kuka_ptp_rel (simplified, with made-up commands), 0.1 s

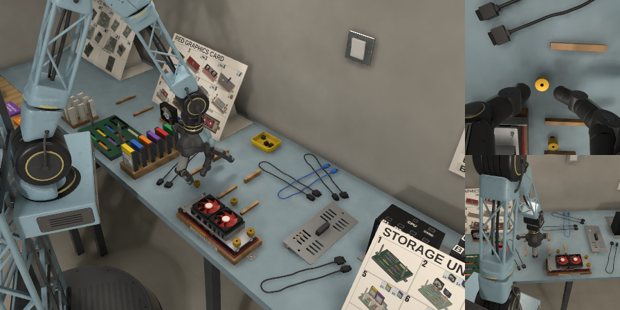R joints -10 18 -3 138 1 24 -20, 481 57 55, 0 -1 -100, 89 45 0, 31, tips 0 -29 176, 30 122 159, 0 26 178, -30 125 157. Torso joints 435. Base. Camera 275 -1038 983, 23 76 -61, 96 -28 0

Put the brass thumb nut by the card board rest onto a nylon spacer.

PTP_REL {A1 -0.04, A2 0.04, A3 0.01, A4 0.06, A5 0.00, A6 -0.11, A7 0.04}
GRIP(30.9)
